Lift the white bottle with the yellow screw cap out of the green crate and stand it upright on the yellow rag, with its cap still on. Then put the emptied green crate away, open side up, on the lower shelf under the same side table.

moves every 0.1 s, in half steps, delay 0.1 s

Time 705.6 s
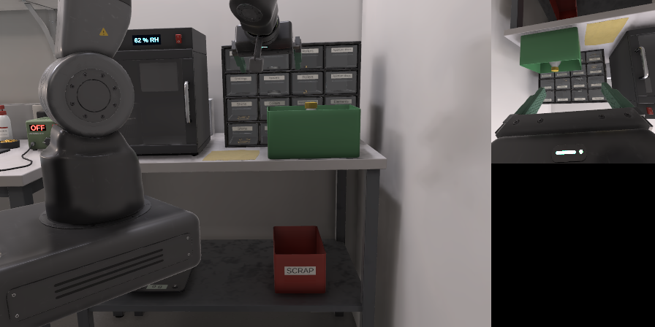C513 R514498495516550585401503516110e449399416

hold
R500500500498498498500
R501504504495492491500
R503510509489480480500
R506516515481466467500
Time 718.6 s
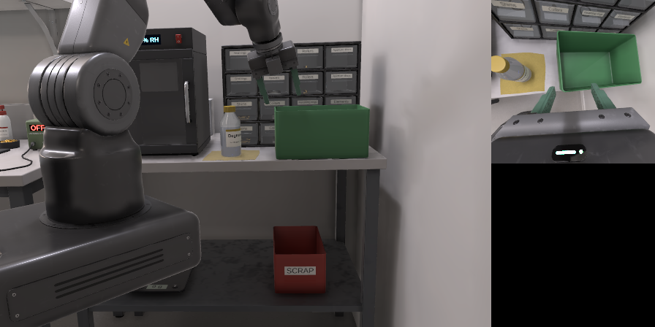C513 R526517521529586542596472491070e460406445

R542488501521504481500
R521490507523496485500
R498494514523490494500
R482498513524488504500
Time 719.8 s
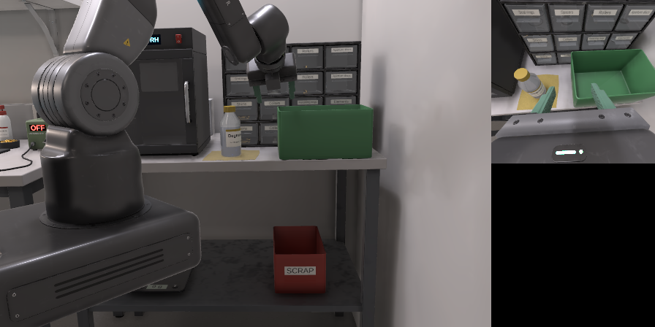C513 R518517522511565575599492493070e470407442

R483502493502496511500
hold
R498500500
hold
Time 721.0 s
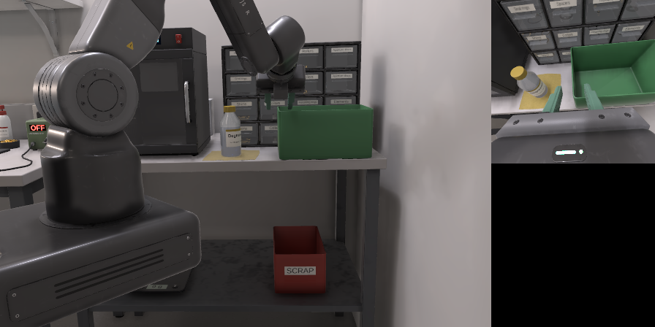C513 R521523525503564577600501496033e479412447

R499536542500500498494
R499526530
R500518522
R500508512
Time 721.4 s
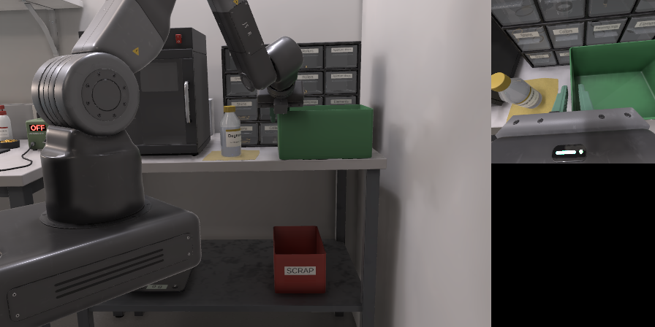C513 R522532535503564577600500496020e483418457

hold
hold
R498498498500500500480
R498498498
hold
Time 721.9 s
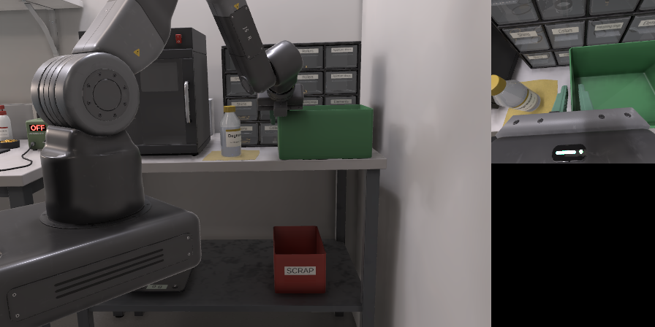C513 R522533536503564577600500496020e483420459

hold
hold
hold
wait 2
R499492496
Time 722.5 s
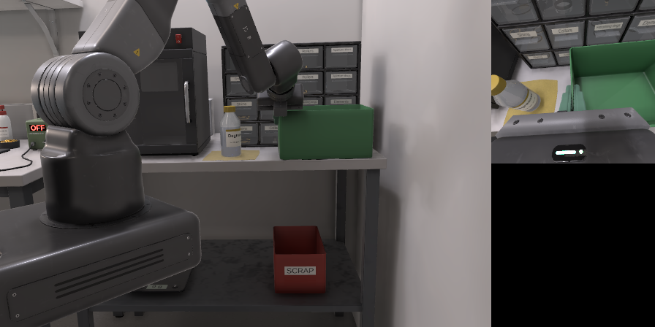C513 R522533536503564577600500496003e483419459

R499484494
R500470488
R500462486
R500466488
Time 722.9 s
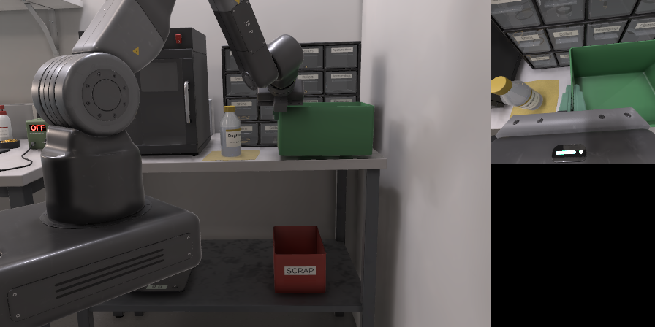C513 R522529535502565576600501496003e483418456

R499476492
hold
R501494496501500496500
hold
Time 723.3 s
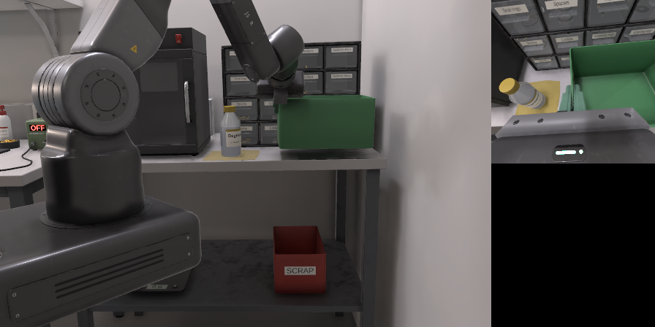C513 R522526533502565576600501496003e481415452

hold
R494496489
R484496475
R469494454503502496500
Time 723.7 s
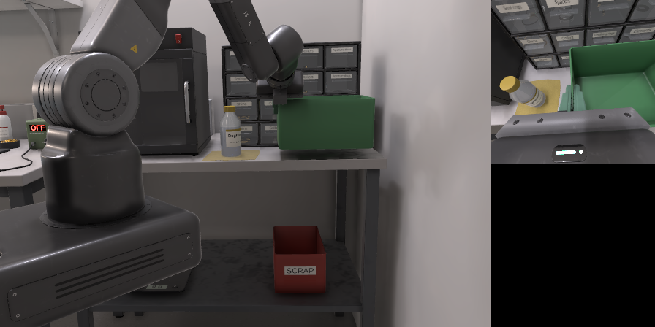C513 R521526532503565576600501496003e480415452

R456494436
R446496422503502496500
R441500415
R439500413503502496500
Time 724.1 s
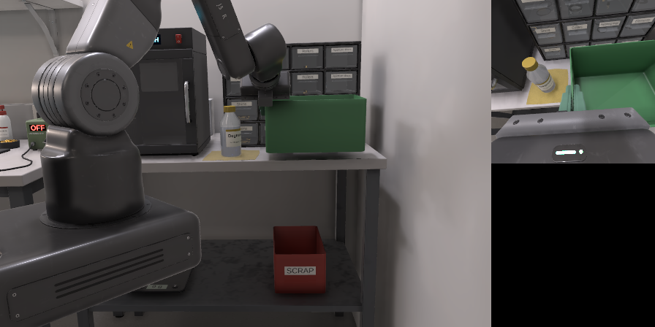C513 R511525517505563577600500494003e474410446

R439502413503502496500
R435510416503502496500
R433522424
R432546444500500500500
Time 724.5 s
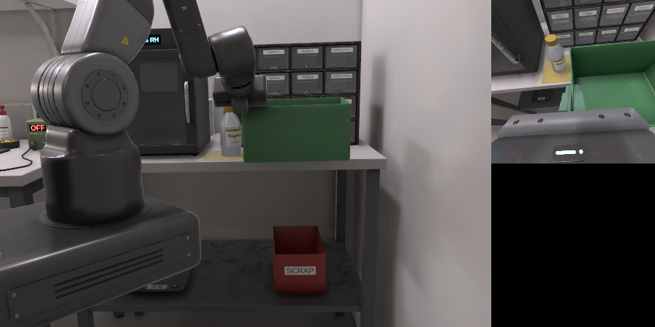C513 R497527499507561579600498492003e467406439

R431568464497498504500
R433580487497496504500
R445576499498496502500
R469546503
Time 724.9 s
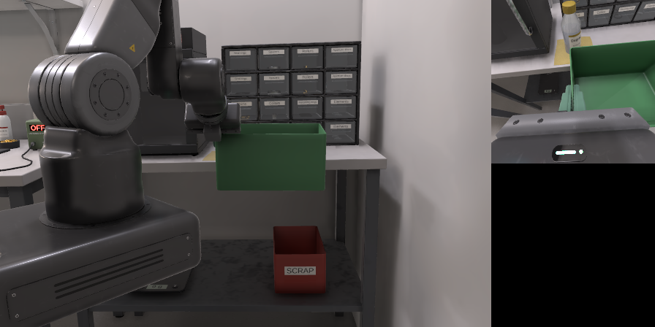C513 R483542492505562578600501493003e471413456

hold
hold
hold
R500498498
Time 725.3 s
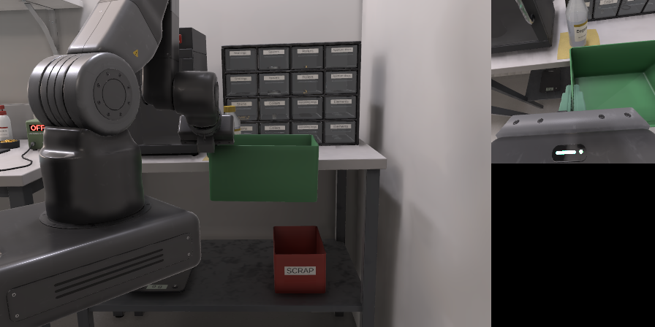C513 R481546493504563578600502494003e473420467

hold
R500500498
R500506498e497504495
R500514498e495512493
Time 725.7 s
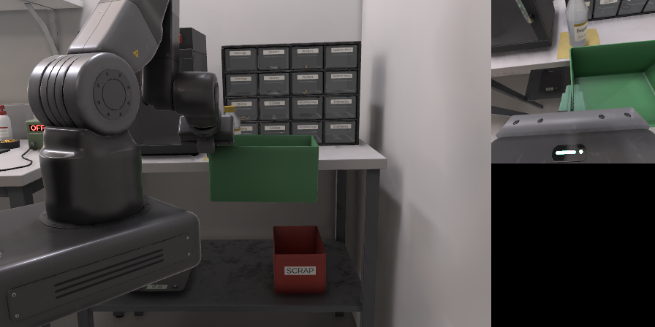C513 R481547493504563578600502494003e473420467

R500522498e495522495
R500530498501500496500e496530499
R500538498e496538499
R500546498e499546504
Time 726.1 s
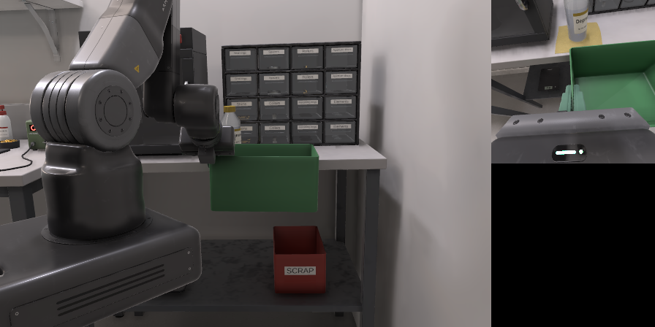C513 R481553493504563577600501494003e473426467

R500552498e506554513
R500552500e506556515
R500544500e499546504
R500542498e498542500
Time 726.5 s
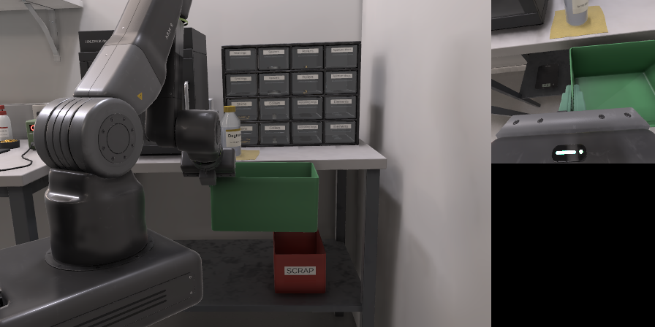C513 R481565493504563577600502494003e474438469

R500542498e498542500
R500542498e496540497
R500540498e496540497
R500540498e496540497
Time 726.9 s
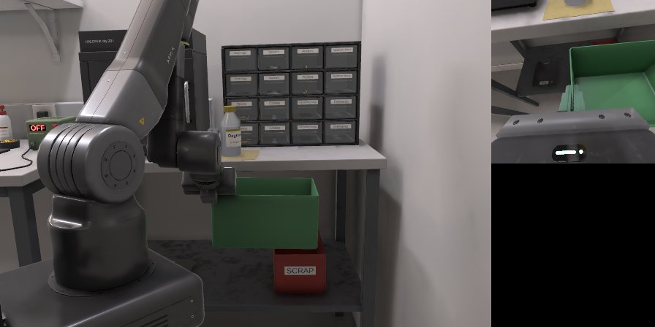C513 R481575493504563577600501494003e474448469

R500542500e496542499
R500542500e498542500
R500542498e498542500
R500544498e500546502
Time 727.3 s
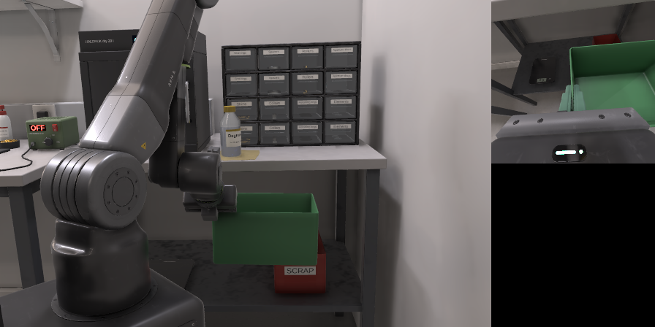C513 R481585493504563577600502494003e474457469

R500544498e498544502
R500540498e496540497
R498540498e496540497
R500542498e498542502
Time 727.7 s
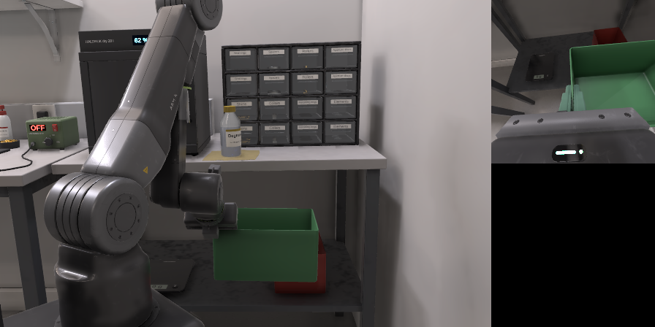C513 R481594493504563577600501494003e474467469

R500542500e498542500
R500540500e498540498
R500542498e498542500
R500542498e498542500
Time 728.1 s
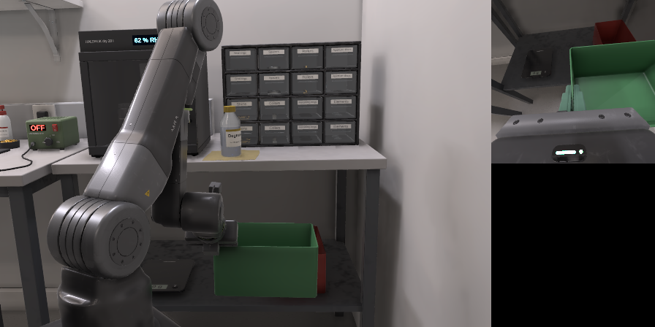C513 R481604493504563577600502494003e474477469

R500538498e493536493
R500530498e487526482
R500520498e490518484
R500512498e496512497
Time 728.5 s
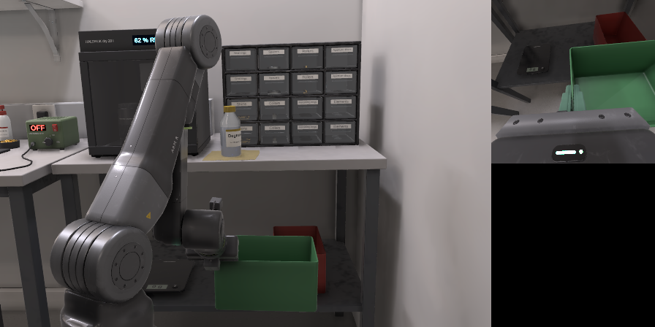C513 R481612493504563577600502494003e473486467

hold
R500500500
hold
hold
